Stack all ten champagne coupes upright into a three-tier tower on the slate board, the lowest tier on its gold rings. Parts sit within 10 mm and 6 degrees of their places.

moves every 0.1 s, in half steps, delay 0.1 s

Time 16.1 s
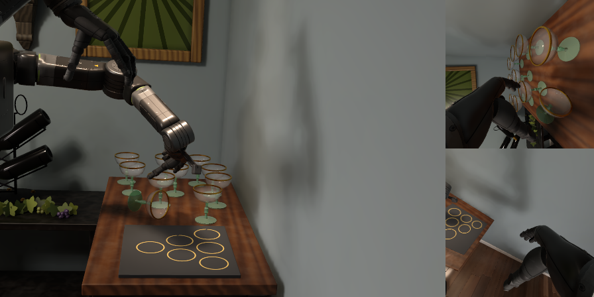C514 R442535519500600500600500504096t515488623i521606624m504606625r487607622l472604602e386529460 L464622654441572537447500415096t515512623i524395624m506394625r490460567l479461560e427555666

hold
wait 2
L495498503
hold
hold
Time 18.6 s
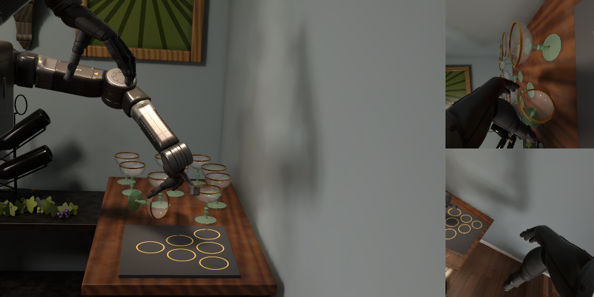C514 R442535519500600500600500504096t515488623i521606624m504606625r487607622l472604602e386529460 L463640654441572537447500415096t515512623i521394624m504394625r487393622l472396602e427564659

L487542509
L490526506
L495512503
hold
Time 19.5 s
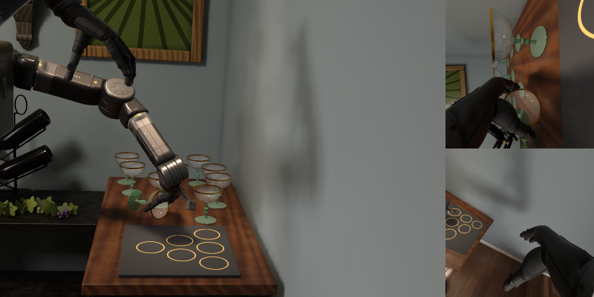C514 R442535519500600500600500504096t515488623i521606624m504606625r487607622l472604602e386529460 L461649656441572537447500415093t515508624i521400625m504399625r487399622l472399604e426568659

Lt500493500i500505500m500510500r500510499l500509504
Lt499500500i500499500r500504500l500503501
Lt500495501i500503501m499500500r500504500l500504502
Lt499488501i499507501m500501500
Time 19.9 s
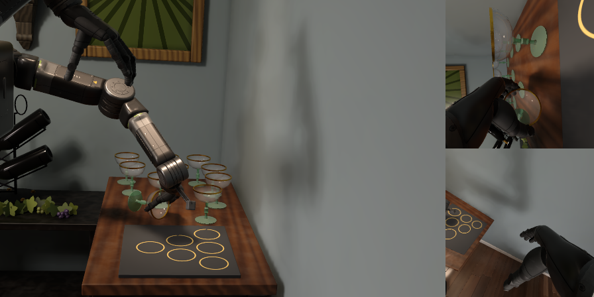C514 R442535519500600500600500504096t515488623i521606624m504606625r487607622l472604602e386529460 L461649656441572537447500415086t515505624i521402625m504406625r487407622l472406607e426568659

Lt500481502i499510501m500502500
Lm500504500
Li500511501r500501500
Lm500505500
hold
L498488501
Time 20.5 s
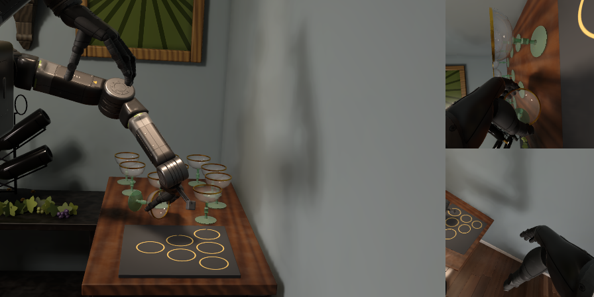C514 R442535519500600500600500504096t515488623i521606624m504606625r487607622l472604602e386529460 L461649656441572537447500415083t515502625i522403625m504405625r487410622l472408608e426568659

L498468501
L500442500
L503420497497502497500e509442521
L508406485493502494500
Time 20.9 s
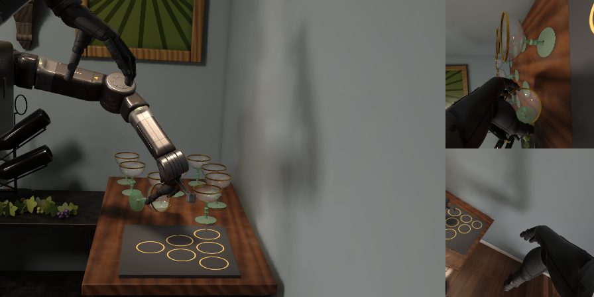C514 R442535519500600500600500504096t515488623i521606624m504606625r487607622l472604602e386529460 L461639655442573537446500416082t515501625i522403625m504406625r487410622l472408608e427561662

L515408471491502487500
L521424456486502482500
L528440443481502477500
L532456438478502474500
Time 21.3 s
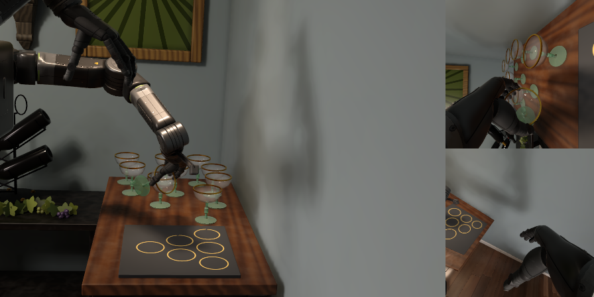C514 R442535519500600500600500504096t515488623i521606624m504606625r487607622l472604602e386529460 L466623647452582530445499417082t515501625i522403625m504405625r487410622l472408608e427551665

L533472434476504472500
L532484436478504472500e503488486
L533486434476504472500e504488484
L533486434476504472500
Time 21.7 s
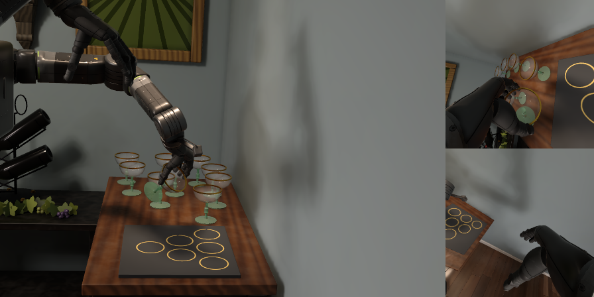C514 R442535519500600500600500504096t515488623i521606624m504606625r487607622l472604602e386529460 L474620633471594518442497418082t515501625i522403625m504405625r487410622l472408608e428548663

L531486433476504472500
L530490435478502472500
L532490436476502472500t500485501i498512502m501505500
L532494436476504472500
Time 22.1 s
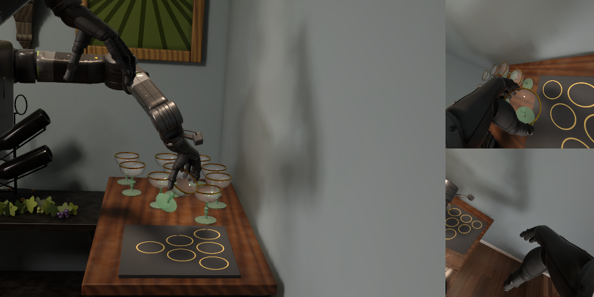C514 R442535519500600500600500504096t515488623i521606624m504606625r487607622l472604602e386529460 L482618618491600502440496420082t515501625i522403625m504405625r487410622l472408608e428548660

L532496436477504470500e505506481
L531500433477504470500e503506480
L533502434476504472500
L532502436476504472500
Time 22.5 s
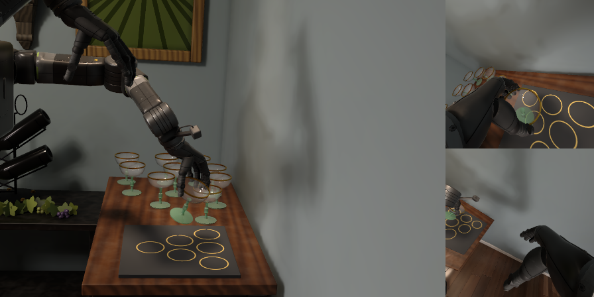C514 R442535519500600500600500504096t515488623i521606624m504606625r487607622l472604602e386529460 L491618604511598487437497423083t515502625i521403625m504406625r487410622l472409608e429550656

L532504438478502472500
L530504435477502470500
L533510434477504470500e499526469
L532520436476504472500e498530465
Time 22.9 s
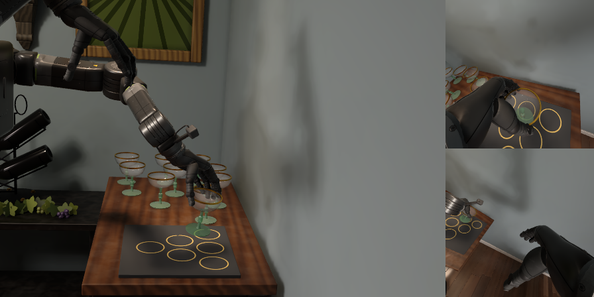C514 R442535519500600500600500504096t515488623i521606624m504606625r487607622l472604602e386529460 L499620590530591471435498424083t515502625i521403625m504406625r487410622l472409608e429555651

L532530438478504472500
L525538446481502475500
L517540465486502482500
L509534482492502490500
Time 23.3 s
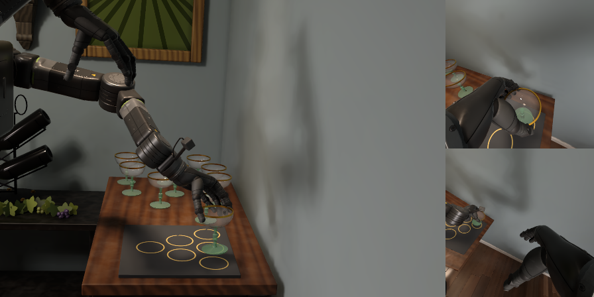C514 R442535519500600500600500504096t515488623i521606624m504606625r487607622l472604602e386529460 L505627578544580460433499426083t515502625i521403625m504406625r487410622l472409608e428564643

L503518497497500495500
hold
hold
hold
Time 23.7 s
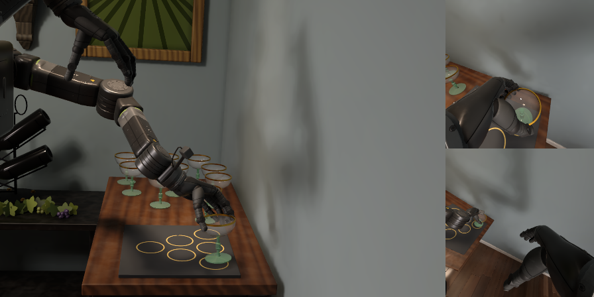C514 R442535519500600500600500504096t515488623i521606624m504606625r487607622l472604602e386529460 L506630577545579459433500426083t515502625i521403625m504406625r487410622l472409608e428566641

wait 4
L499496504
hold
hold
L498496501
hold
L496498501503500505500
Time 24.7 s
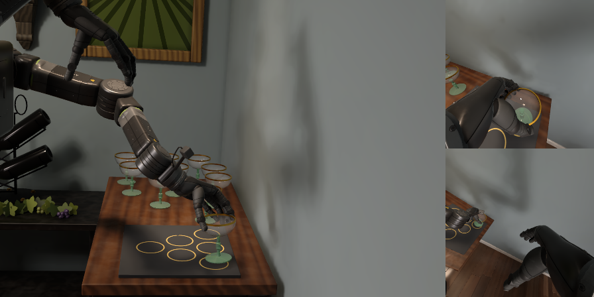C514 R442535519500600500600500504096t515488623i521606624m504606625r487607622l472604602e386529460 L506630577545579459433500426083t515502625i521403625m504406625r487410622l472409608e428566642

L496502501506500510500
L496504499506500510500e497508487
L496506501506500510500
L496508501e496518493
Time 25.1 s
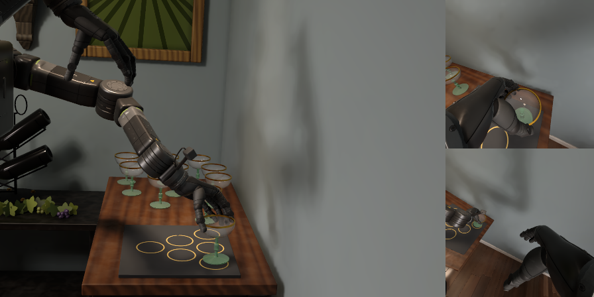C514 R442535519500600500600500504096t515488623i521606624m504606625r487607622l472604602e386529460 L505631577540584462433498426083t515502625i521403625m504406625r487410622l472409608e427567640

L498506501e495520497
L498506501e494520499
L499502504e496514499
hold
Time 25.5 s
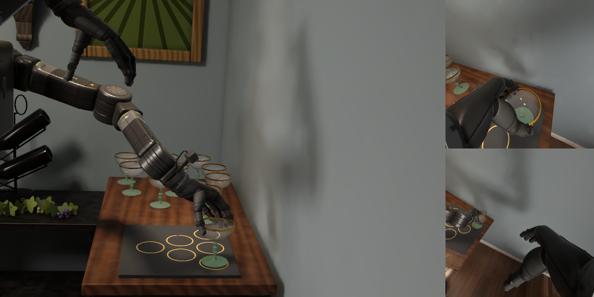C514 R442535519500600500600500504096t515488623i521606624m504606625r487607622l472604602e386529460 L505633577539584462433498426083t515502625i521403625m504406625r487410622l472409608e426571639

hold
Lt502485501i498512501
hold
hold
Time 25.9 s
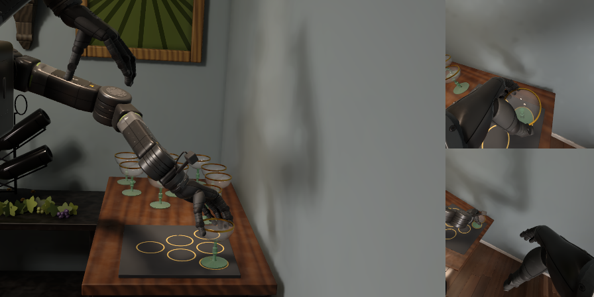C514 R442535519500600500600500504096t515488623i521606624m504606625r487607622l472604602e386529460 L505633577539584462433498426082t515502624i520403625m504406625r487410622l472409608e426571640

L498498501
L498500501e497512497
hold
hold
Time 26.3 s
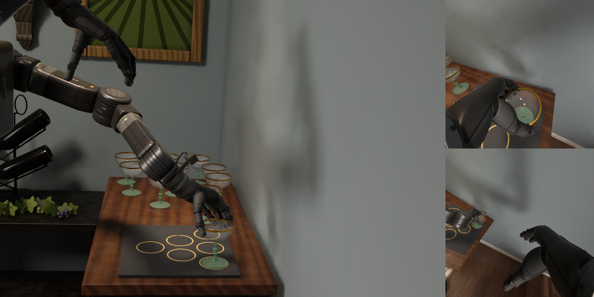C514 R442535519500600500600500504096t515488623i521606624m504606625r487607622l472604602e386529460 L505633577539584462433498426083t516502624i520403625m504406625r487410622l472409608e426572640

hold
Lt499485501m502504500
hold
L498500501t499492501i500506501m501502500
Lt501500500i499500500m499500500
Lt500501500i500499500m499499500r500499500l500499500
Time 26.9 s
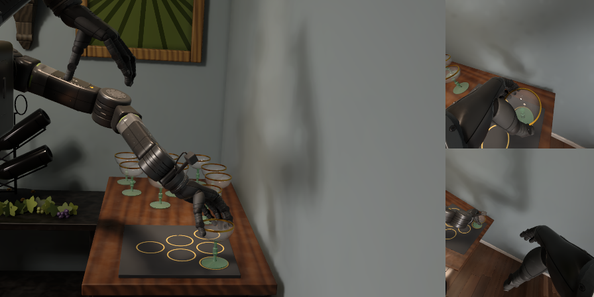C514 R442535519500600500600500504096t515488623i521606624m504606625r487607622l472604602e386529460 L505633577539584462433498426083t516503624i521403625m504406625r487410622l472409608e426572639

Lt500501500i499498500m500498500r500498500l500498499
Lt500502500i500498500m500497500r500497500l500497499
Lt500502500i500498500m500497500r500496500
Lt500508499i500495500m500491500r500488500l499489495
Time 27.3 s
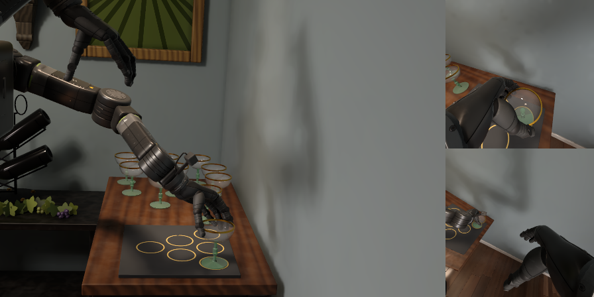C514 R442535519500600500600500504096t515488623i521606624m504606625r487607622l472604602e386529460 L505634577539584462433498426089t516505624i520400625m504403625r487408622l472408608e426573639

Lt499507499m500491500l500490495
Li500496499r500492500
Lr500495500l500495497
L500486502
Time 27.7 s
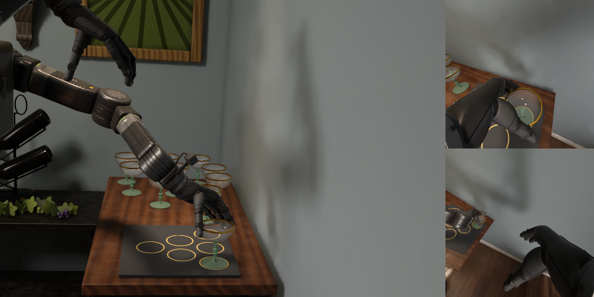C514 R442535519500600500600500504096t515488623i521606624m504606625r487607622l472604602e386529460 L505634577539584462433498426096t515512623i520395624m503394626r487396622l472399604e426573639

L498468501
L499452504501500502500m501500500
L499446506506500508500
L502450509513500514500
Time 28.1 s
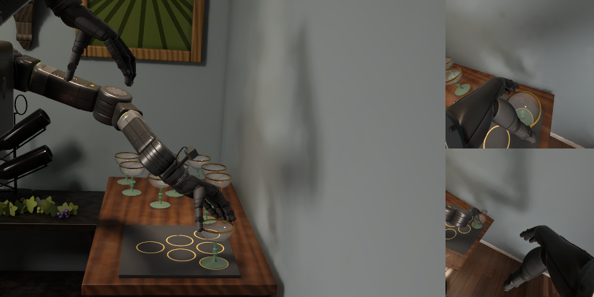C514 R442535519500600500600500504096t515488623i521606624m504606625r487607622l472604602e386529460 L505627578538585463433498426096t515513623i521394624m504394625r487393622l472397603e427569641

L502460509519500517500e502480474
L502468511522500520500e501482461
L502472511523500522500e499478452
L503472511523500524500
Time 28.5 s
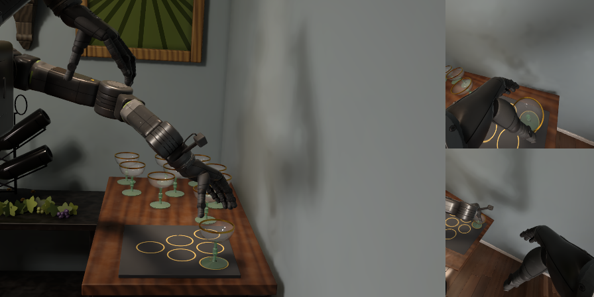C514 R442535519500600500600500504096t515488623i521606624m504606625r487607622l472604602e386529460 L505620580526593475433499426096t515513623i521394624m504394625r487393622l472397603e428564635

L502472511523500524500
L502472511523502522500
L503472511524502520500
L502476511520500519500
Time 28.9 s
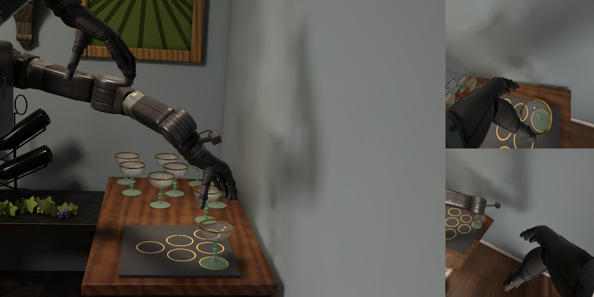C514 R442535519500600500600500504096t515488623i521606624m504606625r487607622l472604602e386529460 L506615582510599490433499426096t515513623i521394624m504394625r487393622l472397603e426559621

L498478510515500514500
L494486507510500509500
L496492507
hold
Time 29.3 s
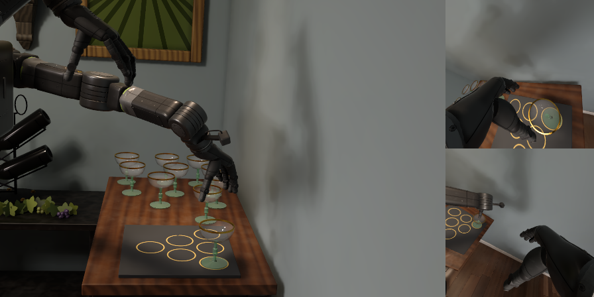C514 R442535519500600500600500504096t515488623i521606624m504606625r487607622l472604602e386529460 L505612584500600499433499426096t515513623i521394624m504394625r487393622l472397603e422556609

hold
hold
hold
hold
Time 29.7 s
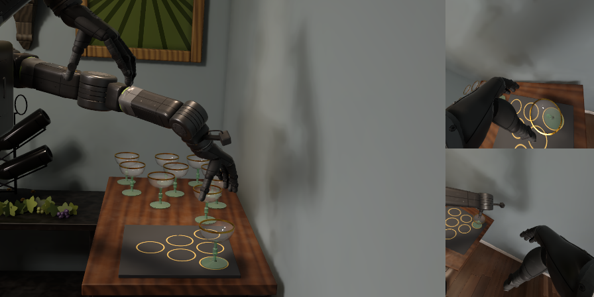C514 R442535519500600500600500504096t515488623i521606624m504606625r487607622l472604602e386529460 L505612584500600500433500426096t515513623i521394624m504394625r487393622l472397603e422556610

Li501500500
Lr500508501l499500500
Li502500500m501500500r500536496l501519506
Li502500500r502562471l505550498
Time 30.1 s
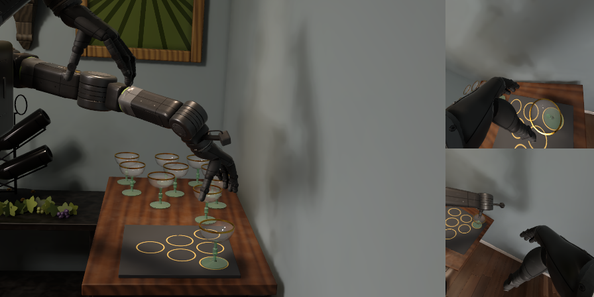C514 R442535519500600500600500504096t515488623i521606624m504606625r487607622l472604602e386529460 L505612584500600500433500426096t515513623i522394624m505394625r487406623l472401605e422556610

Li502500500m502500500r502554451l508562471
Lr503528450l505542452
Ll502515462
Ll500500481
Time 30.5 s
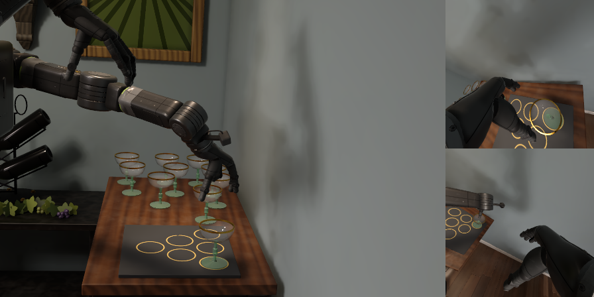C514 R442535519500600500600500504096t515488623i521606624m504606625r487607622l472604602e386529460 L505612584500600500433500426096t515513623i524394624m506394625r490459569l479462566e422556610

Ll500499496
L497498503r500501499l500499497
L496504509500500502500
L495514519499502506500
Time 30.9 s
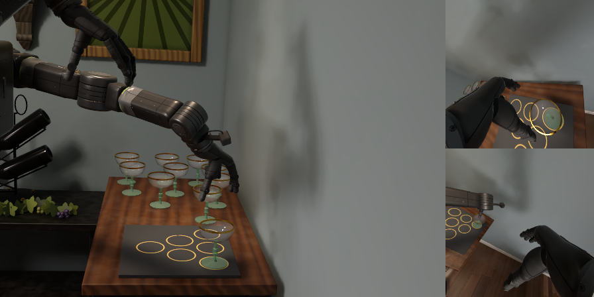C514 R442535519500600500600500504096t515488623i521606624m504606625r487607622l472604602e386529460 L505613584500600500433500426096t515513623i524394624m506394625r490460566l478461560e422556610

L495526536498504510500l501500499
L496534550497504512500
L493538562497504512500e522536571
L493536572497506512500e517542582
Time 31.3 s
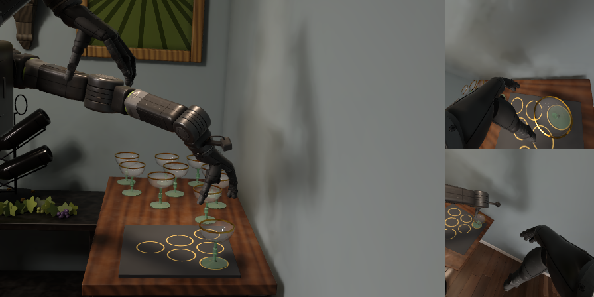C514 R442535519500600500600500504096t515488623i521606624m504606625r487607622l472604602e386529460 L504619593492600498431493428096t515513623i524394624m506394625r490460566l479461560e426561622

L495530587495506511500e514546596
L496520600496504507500e506544602
L495510612495502503500e497546613
L495498622496500499500e488542616
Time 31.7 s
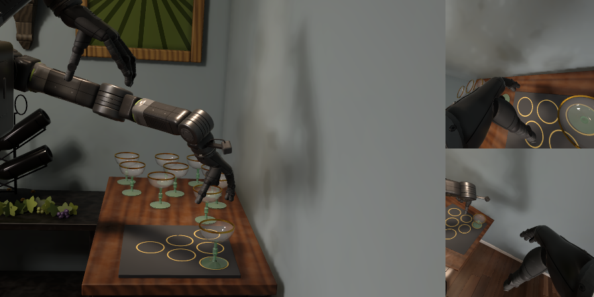C514 R442535519500600500600500504096t515488623i521606624m504606625r487607622l472604602e386529460 L503624612487599496429488431096t515513623i524394624m506394625r490460566l479461559e427570644

L493488630499498496500e478540614
L491476632500496492500e472534608
L487466629503496488500e467528601
L485464620505496489500e466522588
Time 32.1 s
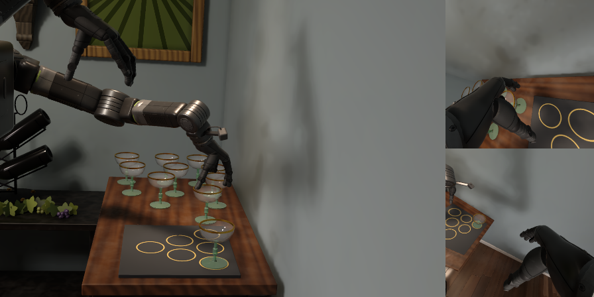C514 R442535519500600500600500504096t515488623i521606624m504606625r487607622l472604602e386529460 L501620638493600495430492429096t515513623i524394624m506394625r490460566l479461559e421577666

L483466603507494489500e468516571
L484468585506494491500e472510555
L488474559504496493500e478506538
L492484533503498497500
